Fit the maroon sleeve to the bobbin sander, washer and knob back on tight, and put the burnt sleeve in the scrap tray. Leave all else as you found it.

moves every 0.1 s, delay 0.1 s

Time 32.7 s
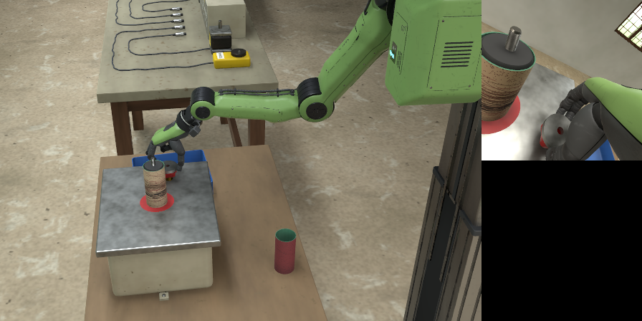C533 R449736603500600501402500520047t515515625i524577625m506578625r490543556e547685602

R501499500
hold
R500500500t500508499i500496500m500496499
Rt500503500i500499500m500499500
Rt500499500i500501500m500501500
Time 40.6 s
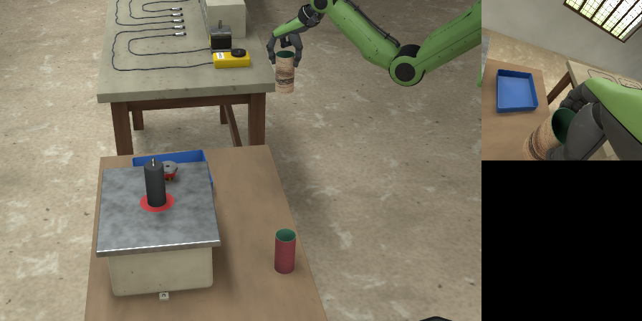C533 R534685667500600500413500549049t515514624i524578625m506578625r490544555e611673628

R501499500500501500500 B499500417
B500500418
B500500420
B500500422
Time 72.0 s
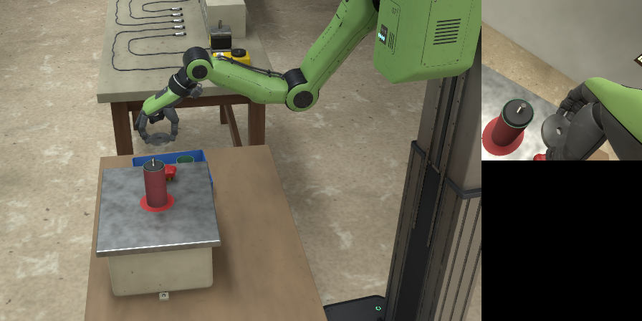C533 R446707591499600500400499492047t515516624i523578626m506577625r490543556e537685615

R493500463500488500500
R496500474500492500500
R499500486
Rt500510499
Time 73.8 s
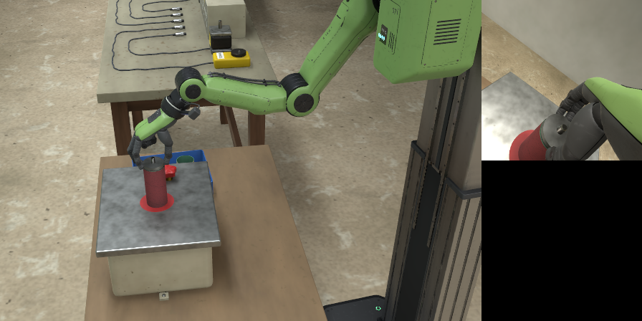C533 R444716577500600498402499480049t515515625i524578626m506578625r490543556e536683605

Rt500503500i500499500m500499500
Rt500499500i500501500m500501500
Rt500498500i500502500m500502500
Rt500497500i500503500m500503500
Rt500496500i500504500m500504500
Rt500496500i500505500m500504500r500498504
Ri500503500m500503500r500499505
R500500500r500499505
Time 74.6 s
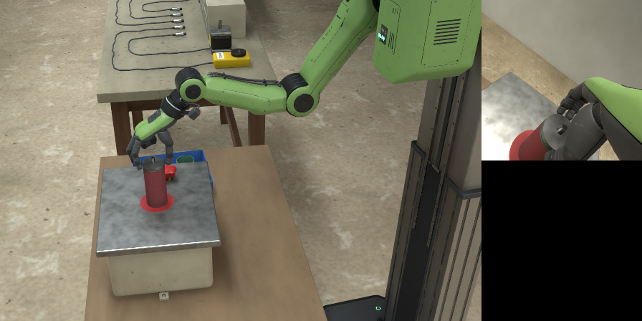C533 R444716577500600498402499480058t515510625i524583626m506583625r490542557e536683605

Rr500499506
R500498500t500497500i500503500m500504500
R500487500501499500500r500499504
R500476503
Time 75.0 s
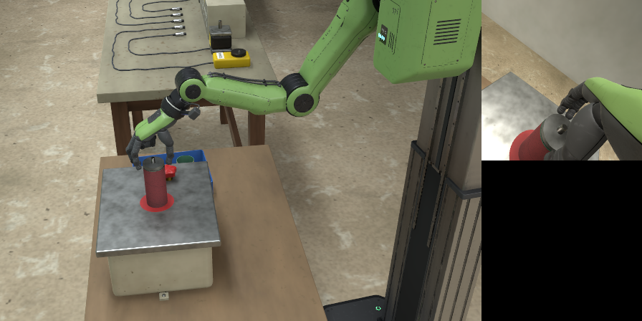C533 R444716577500600498402499480062t515508625i524585626m506585625r490541564e536683605

R503474517501504500500
R506480534501509500500
R508491545501513499500
R508503549500515499500
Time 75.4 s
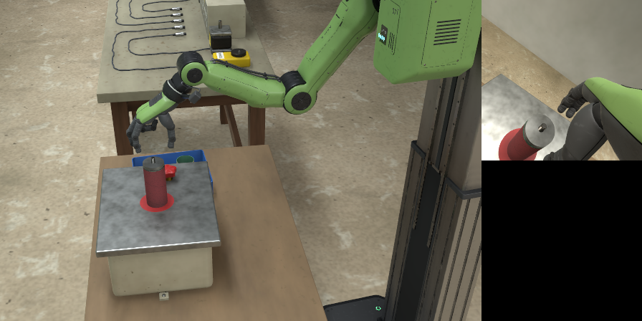C533 R445706585499600499401499485066t515506625i524587626m506588625r490540566e535683609

R507521541500513500500
R505536529500509500500
R502546516
R500548506500499500500
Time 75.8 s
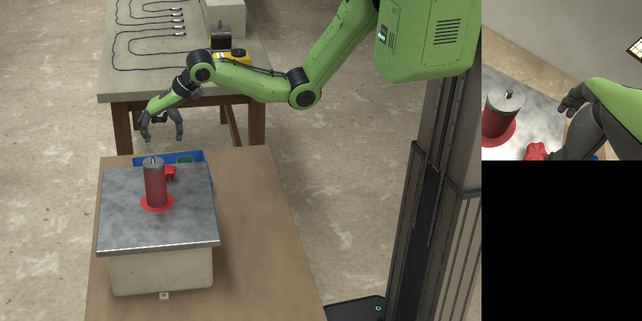C533 R448714602500600500400500504066t515506625i524587626m506588625r490540566e540687621

R500541501
R501530501500498500500
R501515501
hold
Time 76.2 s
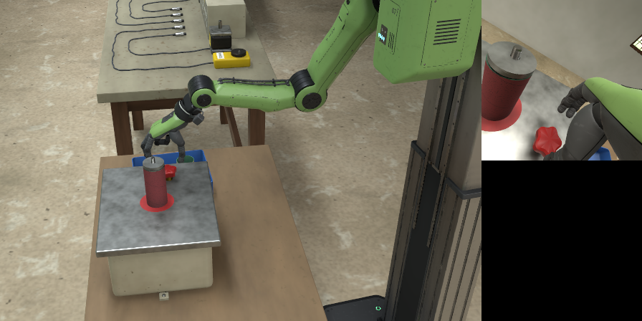C533 R448731604500600500400500503066t515506625i524587626m506588625r490540566e544689622

hold
R500507499t500504500i500497500m500496500
R501515499500499500500t500505500i500496500m500495500
R501517500i500496500
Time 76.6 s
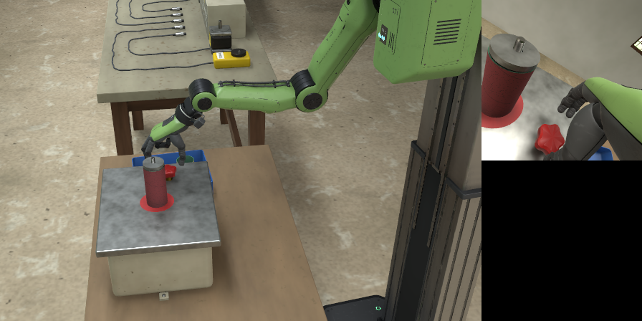C533 R448734604500600500400500503065t515507625i524586626m506587625r490540566e544689622

R500514500t500506500m500497500r500500499
R500508500t500501500m500499500r500501500
Rr500500501
Rr500500501
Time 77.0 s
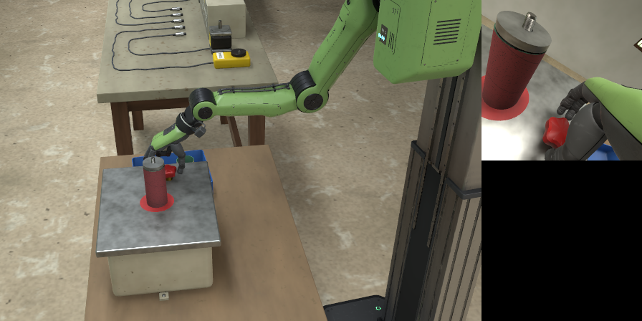C533 R449740603500600500400500502054t515513625i524583626m506582625r490540566e545689621

Rt500504500i500496500m500496500
Rt500510500i500489500m500489500
Rt500508499i500497499m500496499r500500499
Rt501519496i499491498m500492498r500500497
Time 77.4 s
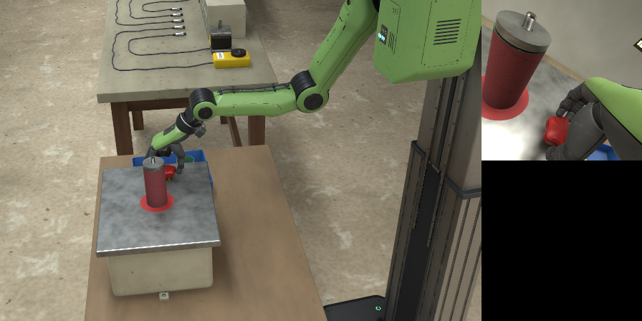C533 R449740604500600500400500502044t515517625i524576626m506576625r490540567e545689621

Rt502530492i498487497m500487496
Rt502530491i498484497m500484495r500500497
R500497500t502530491i499483497m500483495r500500497
R500486500r500500497
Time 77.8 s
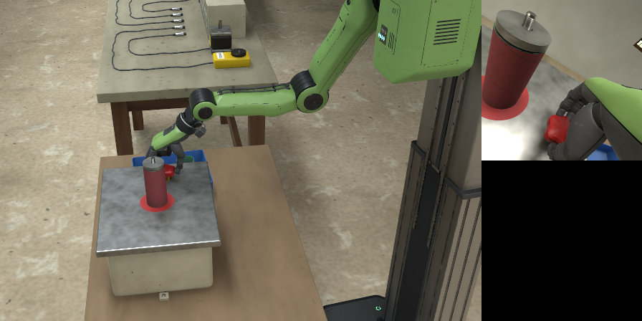C533 R449740604500600500400500502040t515521624i523576625m506576625r490540563e545689621

R500472500500501500500t502529492i498485497m500484496r500500497
R500459499500502500500t502527492i498487497m500486496r500500497
R500450499500503500500t502524494i498488498m500487497
R500446499t501522495i499489498m500488497r500501498
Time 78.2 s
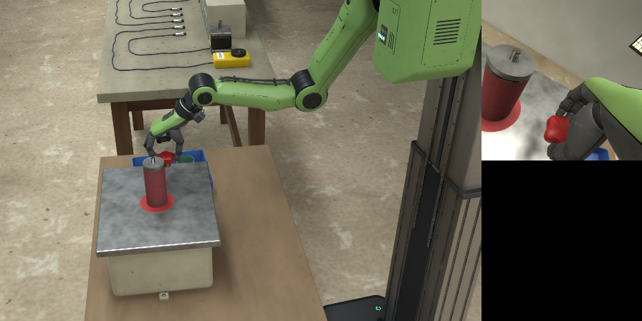C533 R449726604500600500400500504040t515520624i524575625m506575625r490540559e544689622

R500447495t501520495i499490498m500489497r500501498
R497456481500496499500t501519496i499491499
R493468466500490499500t501518496m500490498r500501499
R491484455500485500500
